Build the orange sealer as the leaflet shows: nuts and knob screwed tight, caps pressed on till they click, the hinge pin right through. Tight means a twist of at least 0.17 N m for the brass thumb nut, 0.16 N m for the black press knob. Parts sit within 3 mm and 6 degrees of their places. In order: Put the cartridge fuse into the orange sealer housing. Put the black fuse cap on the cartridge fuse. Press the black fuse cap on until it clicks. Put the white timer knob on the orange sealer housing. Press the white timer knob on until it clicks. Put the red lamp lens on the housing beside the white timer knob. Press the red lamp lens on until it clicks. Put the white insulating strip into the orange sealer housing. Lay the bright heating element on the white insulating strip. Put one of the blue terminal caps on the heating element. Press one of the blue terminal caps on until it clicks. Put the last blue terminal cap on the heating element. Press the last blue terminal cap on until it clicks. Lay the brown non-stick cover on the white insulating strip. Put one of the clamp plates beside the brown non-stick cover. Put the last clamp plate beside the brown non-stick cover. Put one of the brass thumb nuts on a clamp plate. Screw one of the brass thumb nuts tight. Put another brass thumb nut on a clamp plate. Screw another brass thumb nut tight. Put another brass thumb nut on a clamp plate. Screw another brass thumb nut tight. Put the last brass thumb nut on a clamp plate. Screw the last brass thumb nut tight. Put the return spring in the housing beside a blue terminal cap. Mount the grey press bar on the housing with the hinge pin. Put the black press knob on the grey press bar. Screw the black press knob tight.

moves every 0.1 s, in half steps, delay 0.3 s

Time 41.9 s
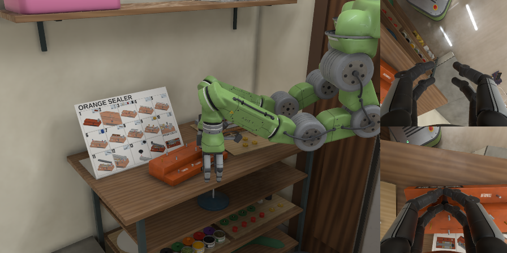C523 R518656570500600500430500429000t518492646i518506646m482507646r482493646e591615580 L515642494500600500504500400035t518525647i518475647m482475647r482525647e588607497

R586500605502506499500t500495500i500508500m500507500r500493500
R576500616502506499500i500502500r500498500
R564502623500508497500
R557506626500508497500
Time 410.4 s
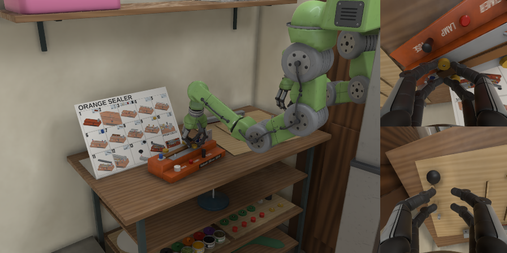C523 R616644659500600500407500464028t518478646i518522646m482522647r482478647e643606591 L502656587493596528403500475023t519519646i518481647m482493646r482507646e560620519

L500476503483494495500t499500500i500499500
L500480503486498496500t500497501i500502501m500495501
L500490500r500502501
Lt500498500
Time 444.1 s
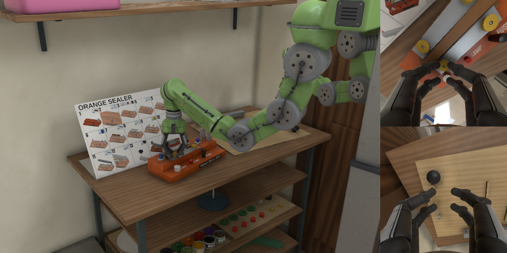C523 R617644658500600500407500464028t518478646i518522646m482522647r482478647e643606591 L483655560500600500599500489013t519514647i518485647m482487646r482514647e544620522

L493508511500624500500
L496508511500626500500
L499508511500626500500
L502508512500624503500
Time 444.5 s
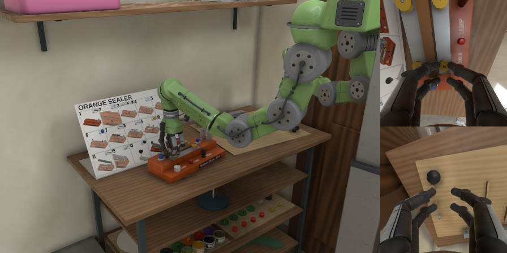C523 R617644659500600500407500464028t518478646i518522646m482522647r482478647e643606591 L480655561500600500557500418013t518514646i518486647m482486647r482514647e543617523

L504508512500624503500
L509508511500626500500t499500501i500501500
L512508508500626500500
L514508504500624500500i500502500
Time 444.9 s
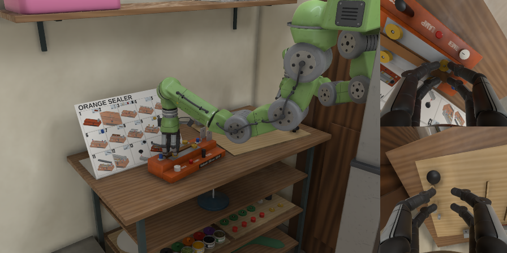C523 R617644659500600500407500464028t518478646i518522646m482522647r482478647e643606591 L480655564500600500472500404013t518514646i518486647m482486647r482514647e542613524

L515508503501624502500
L516508500500626500500
L516508498500626500500
L516508495502626499500t500501501
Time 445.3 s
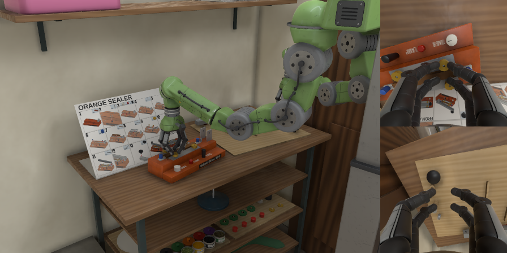C523 R616644659500600500407500464028t518478646i518522646m482522647r482478647e643606591 L482655566500600500408500461013t518513646i518485647m482486647r482514647e544611525

L515508490502624499500i500504499
L513508487502624499500
L510508484500626500500
L508508484499626498500t501501500i500505499
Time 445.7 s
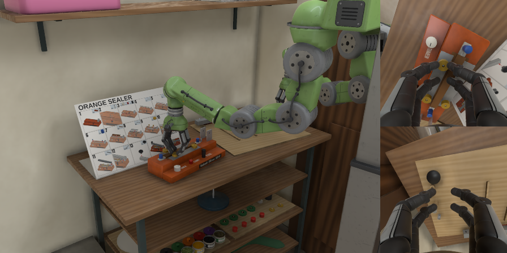C523 R617644659500600500407500464028t518478646i518522646m482522647r482478647e643606591 L485655566500600500412500547013t518513647i518484647m482486647r482514647e547609524

L505508483500624497500
L499508483500624497500
L496508482500626497500i500505499
L493508485499626498500i500505499
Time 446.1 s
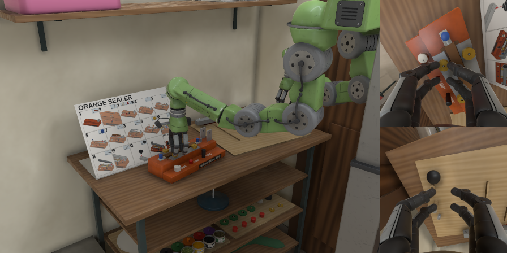C523 R617644659500600500407500464028t518478646i518522646m482522647r482478647e643606591 L487655564499600500481500598013t518514647i518485647m482486647r482514647e550606521

L493508488500616500500i500505499
L498508491500576500500t499501501
Le499468498
L505506496499506498500
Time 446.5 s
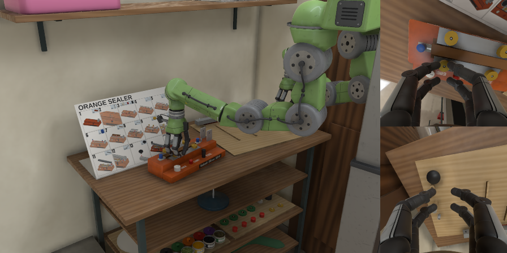C523 R616644658500600500407500464028t518478646i518522646m482522647r482478647e643606591 L486656561500600500564500577012t519514646i518486646m482486647r482514647e550602520

Li500503500
Li500502499
L505506496499494498500t499503500i500501499m500498500r500502499
L508498501499454498500t499504500i500500499
